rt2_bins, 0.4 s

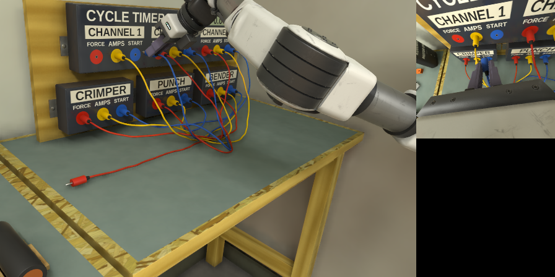R 892 -98 247, 75 -13 -65, -18 -98 -1, 15. Base. Camera 474 673 378, 29 -88 -38, -93 -35 9

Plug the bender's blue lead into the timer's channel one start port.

0 157 101 114 129 129 94 254 128 128 128
